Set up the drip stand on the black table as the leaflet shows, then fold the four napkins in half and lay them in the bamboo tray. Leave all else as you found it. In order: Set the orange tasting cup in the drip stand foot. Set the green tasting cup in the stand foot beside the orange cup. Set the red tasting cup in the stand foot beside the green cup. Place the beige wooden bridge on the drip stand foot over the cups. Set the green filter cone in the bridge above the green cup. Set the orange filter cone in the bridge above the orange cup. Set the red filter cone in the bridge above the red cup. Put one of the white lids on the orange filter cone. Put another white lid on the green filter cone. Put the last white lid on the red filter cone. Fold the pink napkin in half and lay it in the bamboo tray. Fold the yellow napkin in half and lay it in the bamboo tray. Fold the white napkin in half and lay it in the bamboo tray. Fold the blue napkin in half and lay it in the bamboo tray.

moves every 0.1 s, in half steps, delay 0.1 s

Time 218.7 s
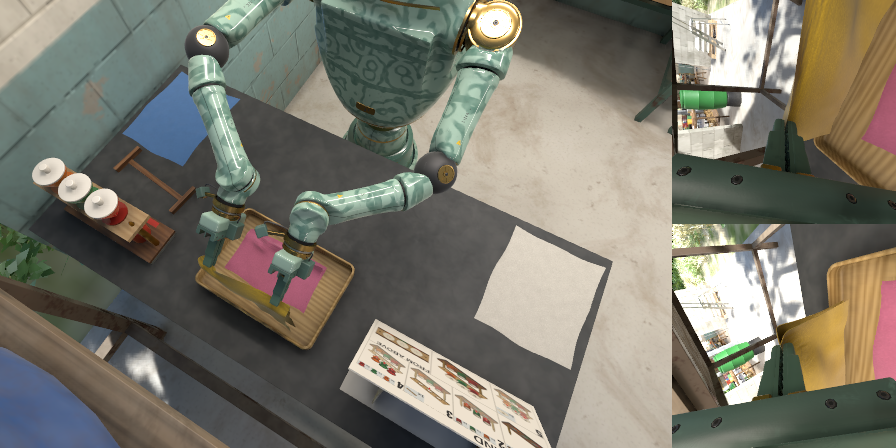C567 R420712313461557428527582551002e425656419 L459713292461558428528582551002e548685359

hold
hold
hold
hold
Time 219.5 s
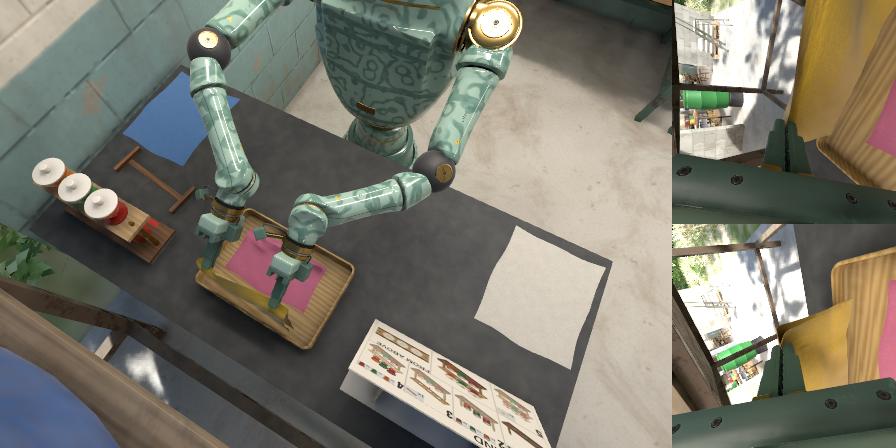C567 R420712313461558428528582551002e425656419 L459713292461558428528582551002e548685359

hold
hold
R500506502 L502506502
R502516502 L502514504
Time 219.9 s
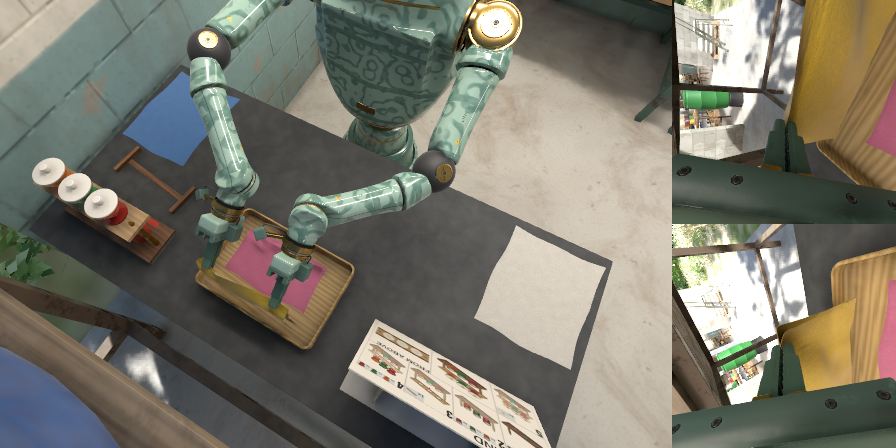C567 R420713313461558428528582551002e425656419 L459713292461558428528582551002e548685359

R502524506 L504524506
R504530508 L504530508
R504532510 L506532510
R507532514 L506534512
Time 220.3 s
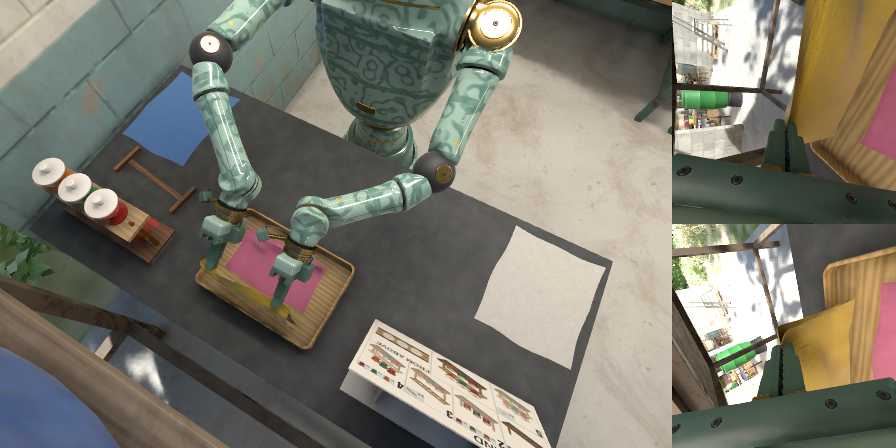C567 R421719314461558428528582551002e426660419 L460719293461558428528582551002e549688361

R509530516502500500500 L509530514500500500500
R509530518504500498500 L511530518502500498500
R511528522504502498500 L513528522504500498500
R511526524504502498500 L513526524504500498500
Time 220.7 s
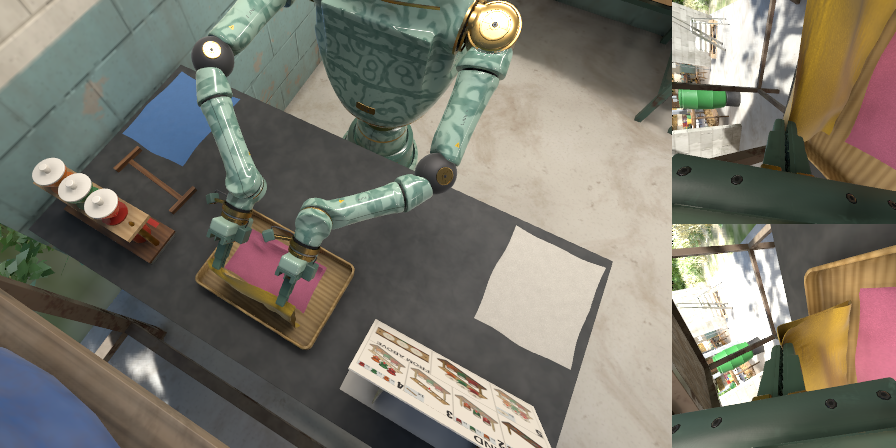C567 R423726318462559429529581552002e425663420 L462726296461559429529581552002e551692362

R511524524 L513524524504500498500
R513524526504500498500 L513524524504500498500
R513524526504500498500e494498504 L513522524504500498500
R513524526504500498500e498494500 L513522526504500498500e514512503
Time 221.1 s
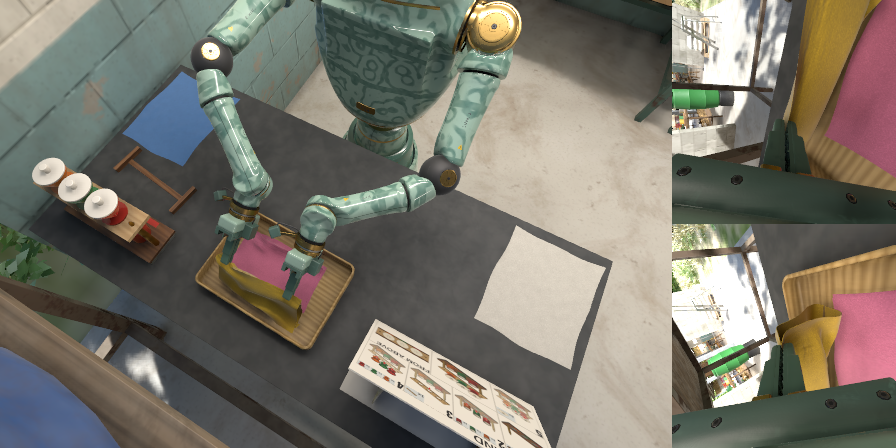C567 R426732323462562431530579554002e424664421 L465732301462562431530579554002e555696363

R513522524504500498500e500492498 L513524524e514512503
R513522526504500500500e502490496 L513524524502498498500
R513524526504500500500e504490496 L515524525504500498500
R513522526504500498500e506488494 L515522525504500498500
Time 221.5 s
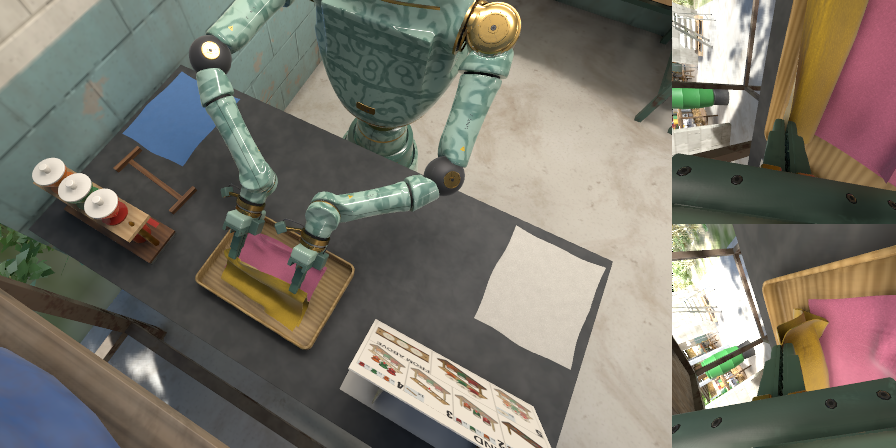C567 R429737328463564433530577556002e424662421 L468737307463564432531577556002e558699364

R513522526e506486494 L515524525504500498500
R513522526504502498500e508488492 L513522526
R515522525e510486492 L513522526502500498500
R515520527504500498500e512484490 L515520525504500498500
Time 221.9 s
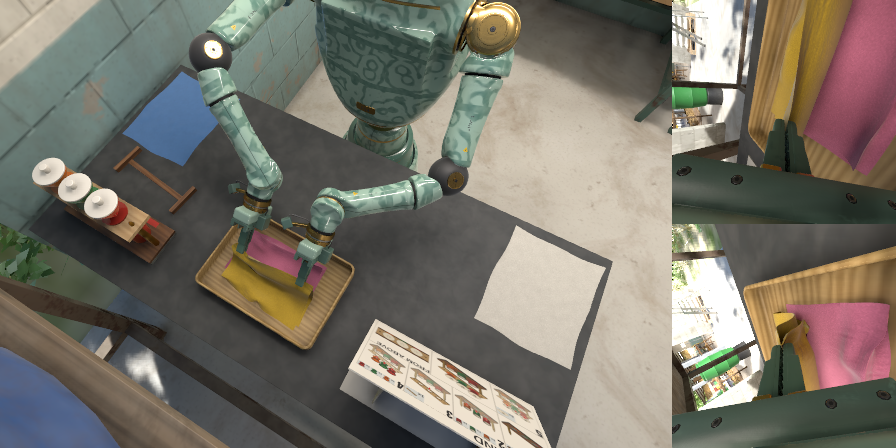C567 R432743334464566434532575558002e425659419 L471743313464566434532575558002e561703366

R515518527e514480489 L515520527
R515518527504500500500e518480487 L515518527502500498500
R515518529504500500500e519480485 L515518527504500498500
R515516527504500498500e521480485 L515516527
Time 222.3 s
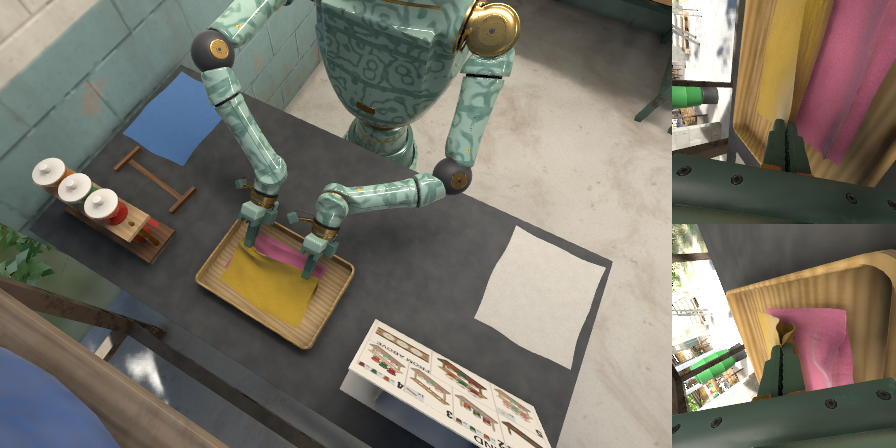C567 R435747340465568436533573560002e429655416 L474747319465568436533573560002e565706368

R513512524e520482487 L513512524
R509508518e518486489 L509508518502500498500
R504504510e508494496 L504504508
hold
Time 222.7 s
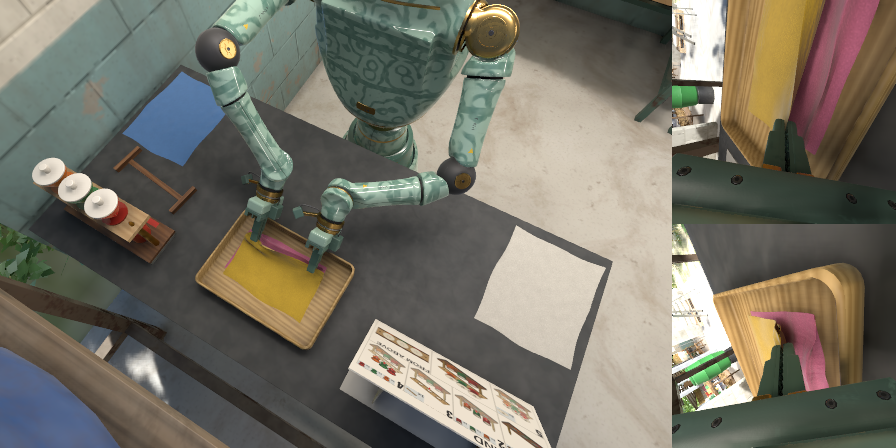C567 R437749344466569437533572561002e432652414 L477749323465570437534572561002e567708370

hold
hold
R500498500500500500522 L500498502500498500522
hold
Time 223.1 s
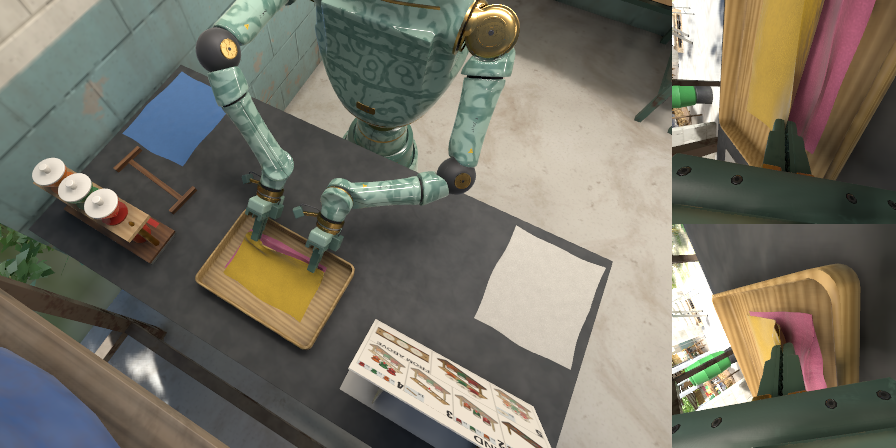C567 R437749344466569437533572561017e432652414 L477749323466570437533572561010e567708370

hold
hold
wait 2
R502494506 L504492504
R504486510500500500504 L506486510500502500504
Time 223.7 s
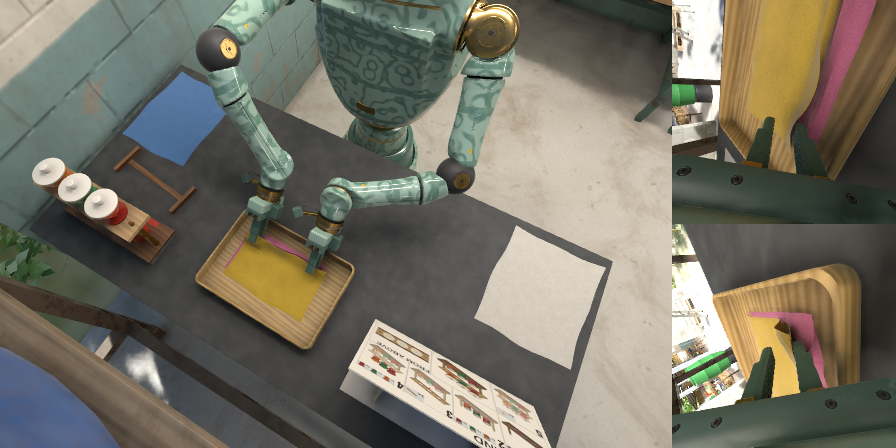C567 R438749345466569437533572561024e432652414 L477749323466570437533572561024e567708370

R509480514 L507482514
R511478516502500500500 L509478516
R511474518 L511474518
R511470520500500500505 L511470522500498500505
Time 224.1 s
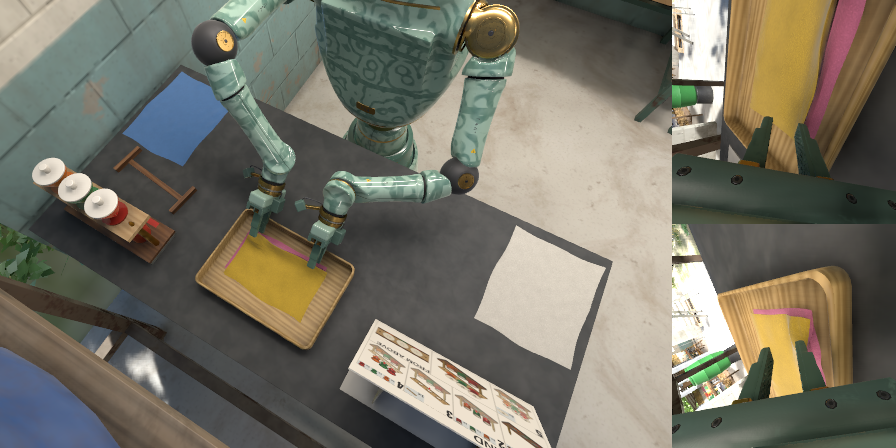C567 R440744348466570437533572561028e431647415 L479744327465570437534572561028e570708370

R511470522 L511470522
R511470522e504466502 L511470522
R511472520 L511472520
R511476516 L511476516
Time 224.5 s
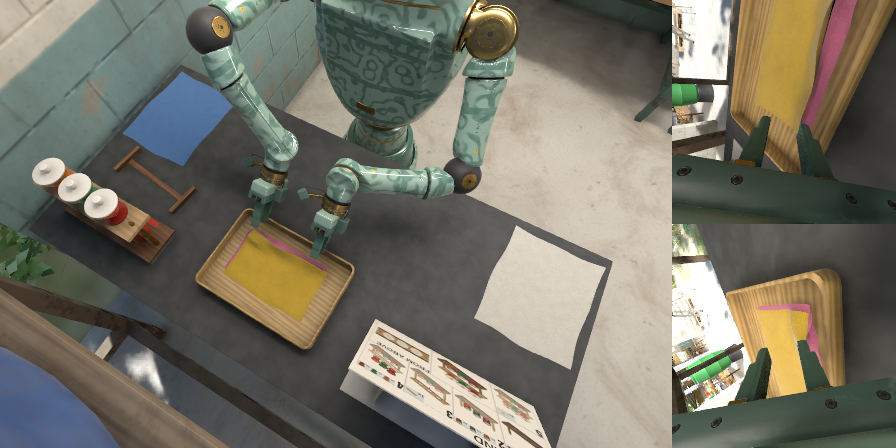C567 R442738352466570437533572561033e431640416 L481738331466570437533572561033e571710371

R506486510 L506486510
R500494504500502500503 L500496504498500500503
hold
hold
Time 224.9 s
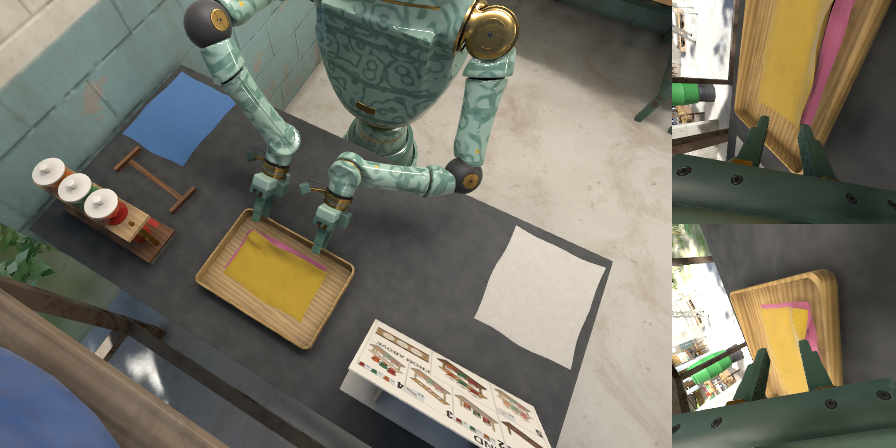C567 R442736354465570437534572561036e431638416 L482736332466569437533572561036e572710371

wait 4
R500500502
hold
hold
hold
R518496511506498496500e494498504 L520494509508502496500
R541492522514498493500e492494506 L543490518516502493500
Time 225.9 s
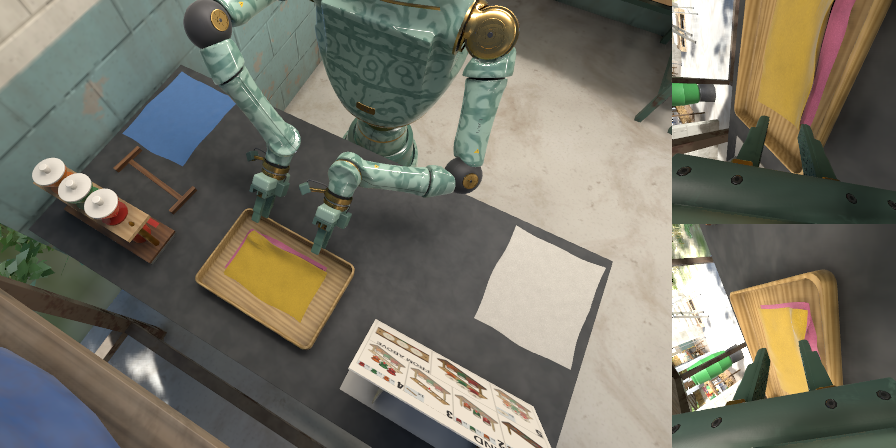C567 R443736354466570438534571561036e430638417 L482736333466570437534571561036e573710371

R565486529522500489500e490500506 L563486528522500489500
R583484535527500485500 L579484535527500485500
R586482539529500483500 L588482539529500483500
R588480539531500483503 L590480538531500483503
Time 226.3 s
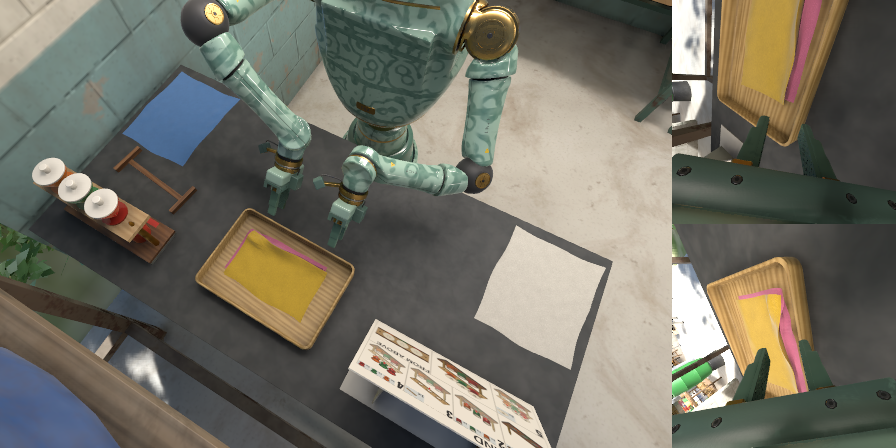C567 R458733361473583451540556573036e431635417 L497733339472583451540556573036e582710372

R590480538531500483500 L590480538531500483500e544484488
R590480540531500483500 L588480539531500481500e549470476
R592478540531500483500 L590480538531500481500
R590478540531500483500 L590478538531500483500
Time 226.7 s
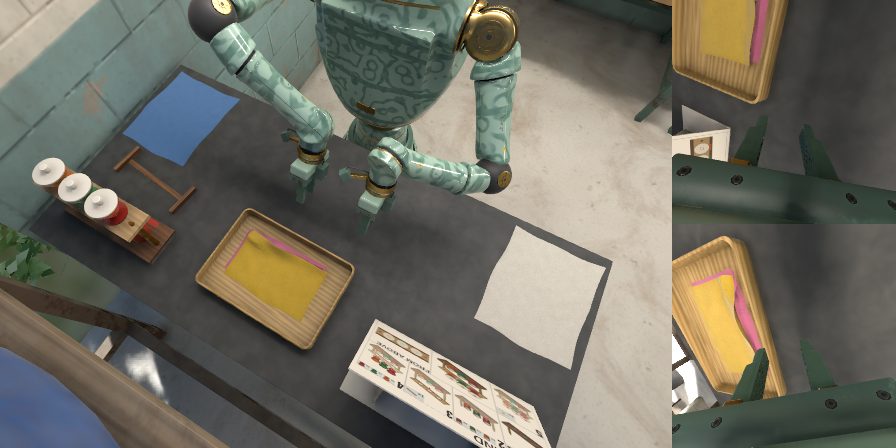C567 R478729369485595472546532583039e437632414 L517729347484595472546532583039e593704368

R590478540531500483500 L592478540531500483500
R588478541529500485500 L588478539531500483500
R571482533524500487500 L571480531527498485500
R549486524518500489500 L551484524520498489500
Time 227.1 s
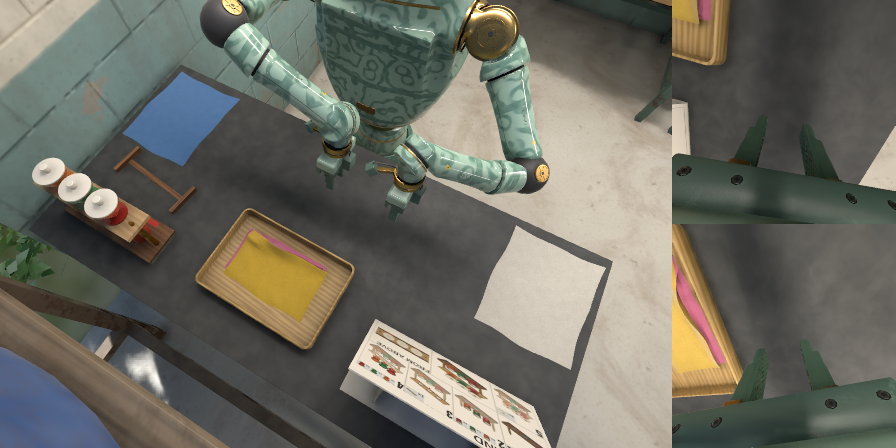C567 R497724378496600494548507587039e444634411 L536724355496600493549508587039e608690362

R522494511510500494500 L527492513510500494500
R506498504
hold
hold
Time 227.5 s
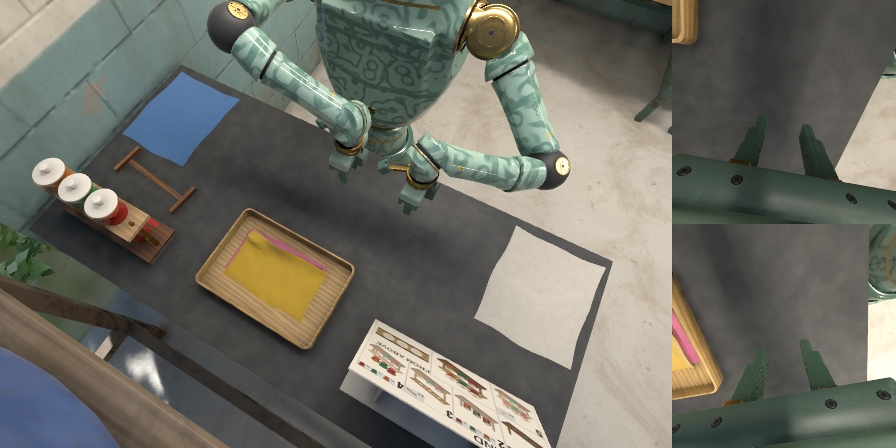C567 R502723380500600500548500588039e444635411 L541723357500600500548501588039e610688362

L500498502
hold
R500500500
R500500498
hold
R500498500
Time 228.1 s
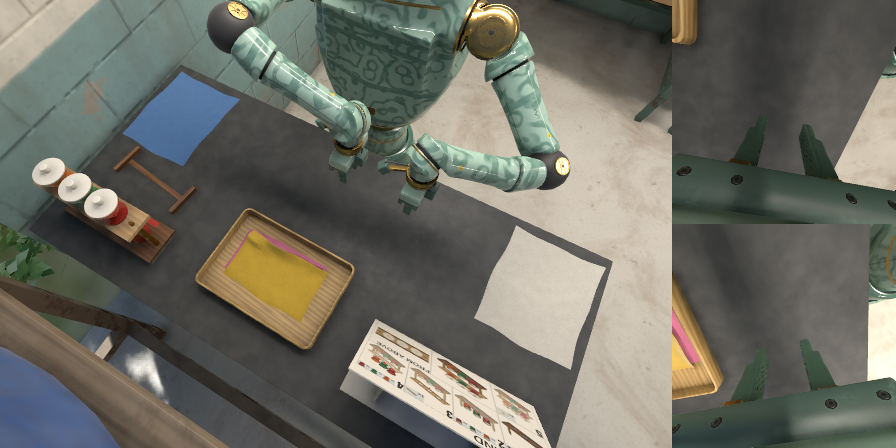C567 R501723380500600500548500588039e444635411 L541723357500600500548500588039e610688362

hold
hold
B500501500
B500505500
B500510500
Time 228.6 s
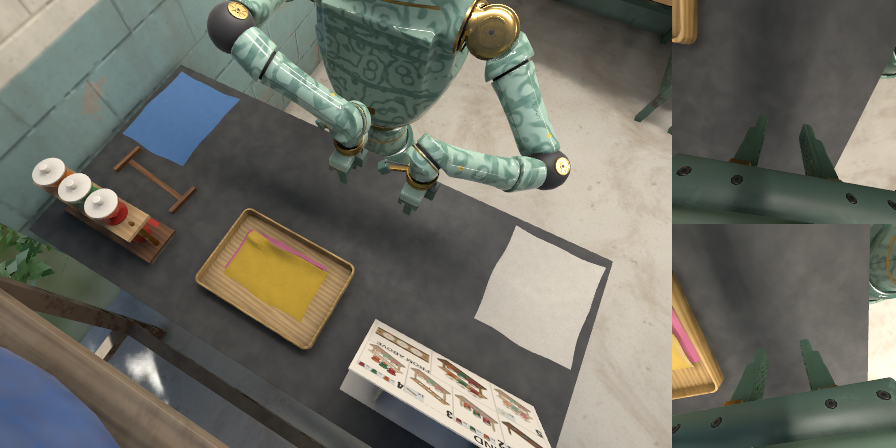C567 R502722379500600500548500588039e445635410 L541722357500600500548500588039e611688362

B500516500
B500521500
B500525500
B500530500
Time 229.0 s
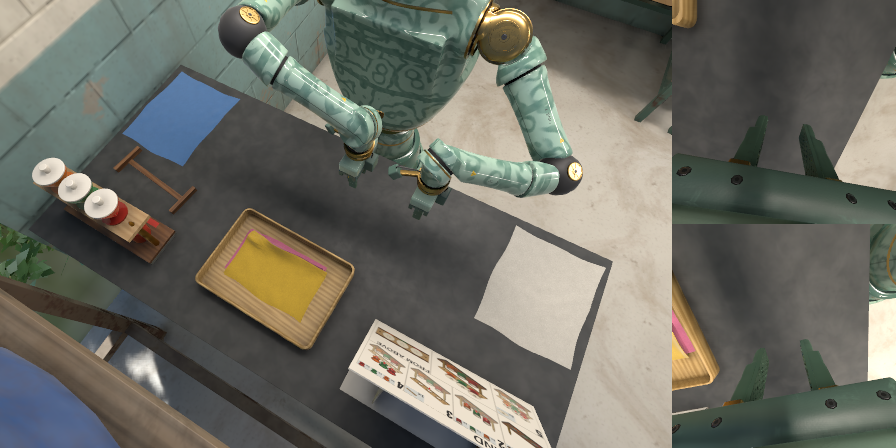C567 R510722375500600500548500588039e453635406 L549722353500600500548500588039e619688357

B500535499
B500538499
B499542500
B499545500
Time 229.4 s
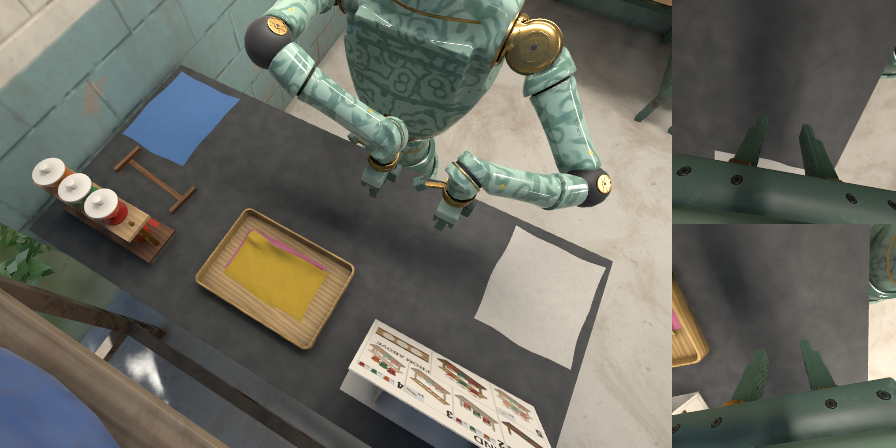C567 R525723367500600500548500588039e468635398 L564723345500600500548500587039e634688349

B500548500
B500551500
B500552500
B500553500
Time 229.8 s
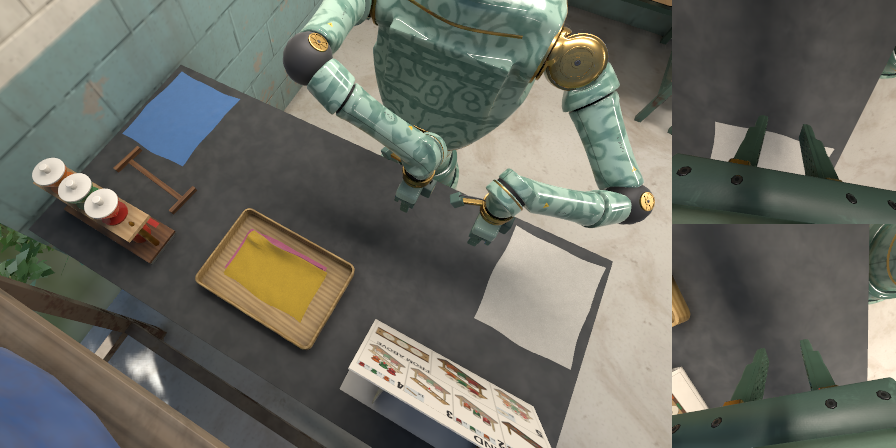C567 R547722355500600500548500587039e487635387 L586723332500600500548500587039e653688338

B500554500
B500554499
B500554499
B499554500
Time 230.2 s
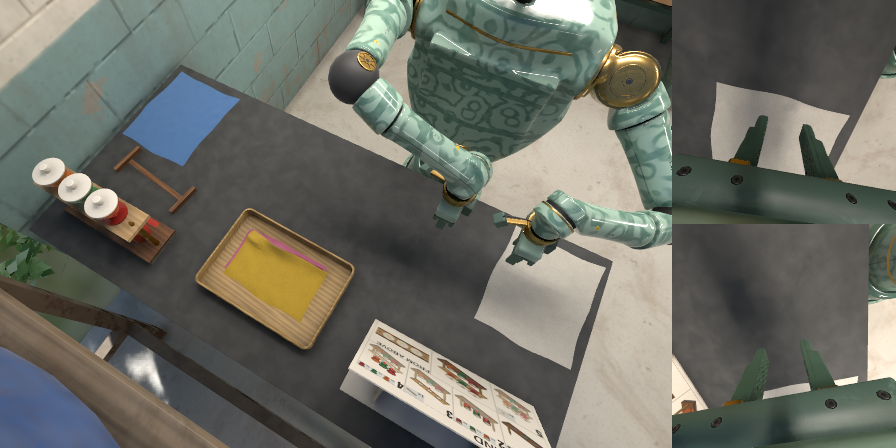C567 R565722345500600500549500587039e509635376 L605722322500600500549500587039e674688326

B499551500
B500549500
B500546500
B500544500
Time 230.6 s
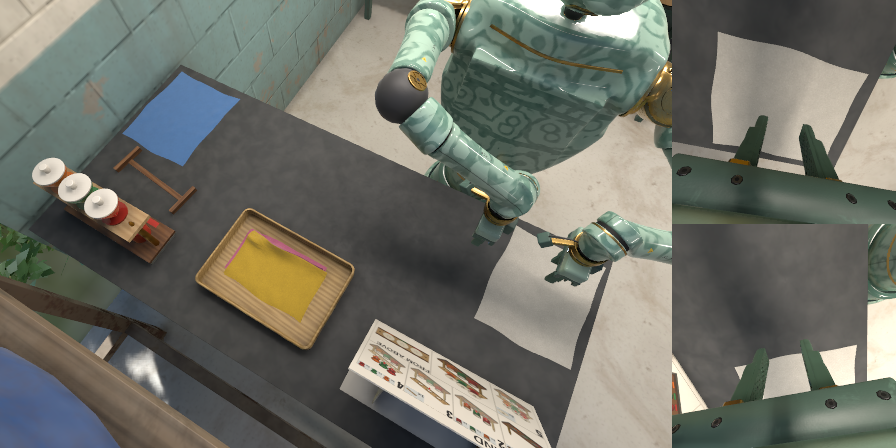C567 R587723333500600500549500587039e528635365 L626723310500600500549500587039e694688316

B500541499
B500537500
B500533500
B500529500
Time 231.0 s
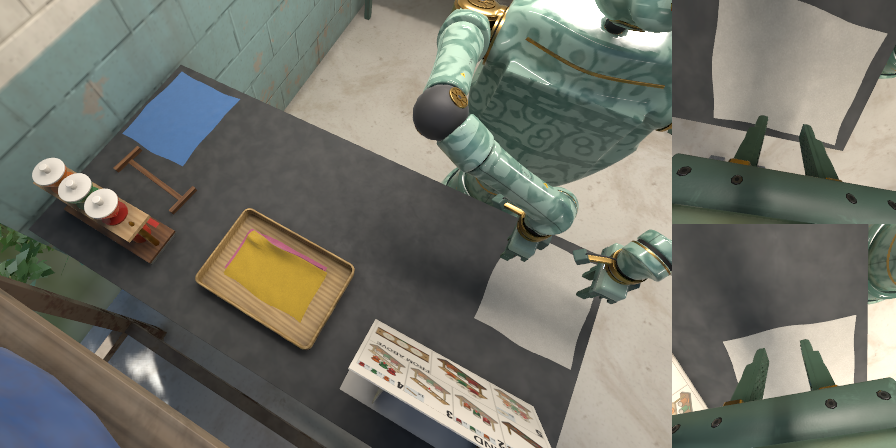C567 R600722326500600500549500587039e543635357 L639722303500600500549500587039e708688308

B500524500
B499519500
B499513500
B500508500
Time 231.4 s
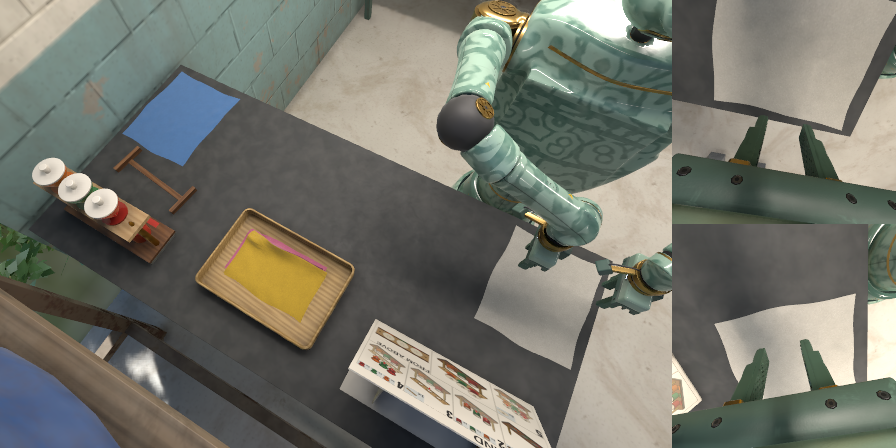C567 R608722322500600500549500587039e551635353 L647723299500600500549500587039e716688304

hold
hold
hold
hold
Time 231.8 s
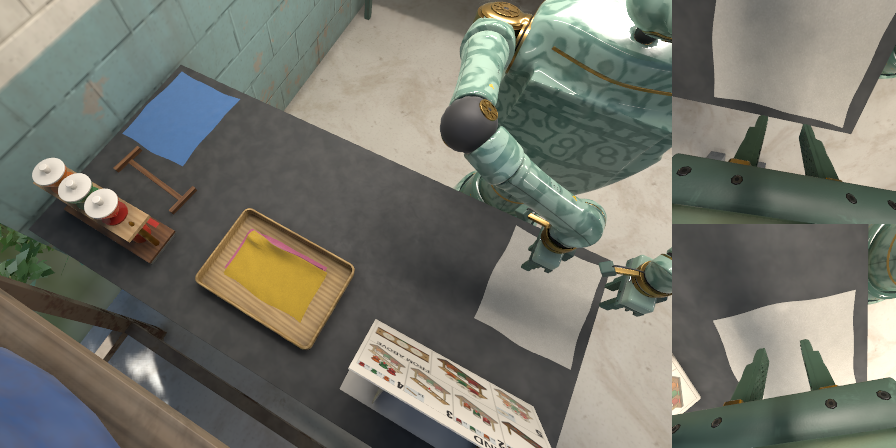C567 R608722321500600500549500587039e551635352 L647722299500600500549500587039e717688303

hold
hold
hold
R500512502 L500512502
R500526502 L500526502
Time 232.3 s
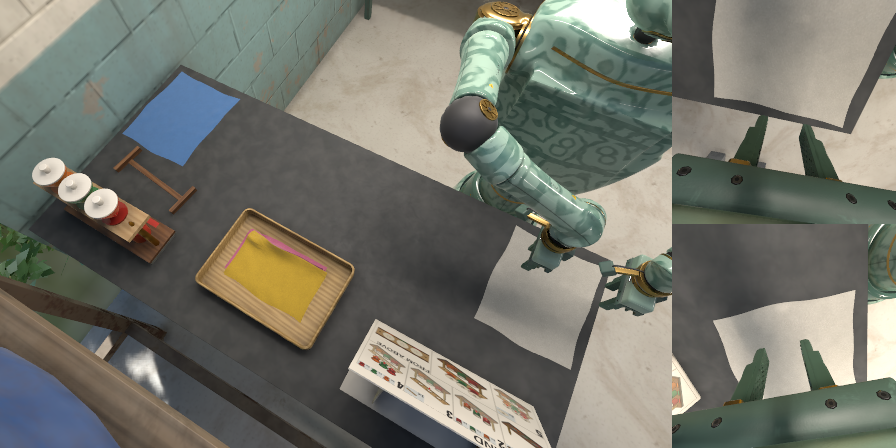C567 R608723321500600500549500587039e551635352 L647723299500600500549501587039e717688304

R500542502 L500542502
R500554502 L500554502
R500558502 L500558502500498500500e497546534
R500558502500498500500 L500558502e495548536
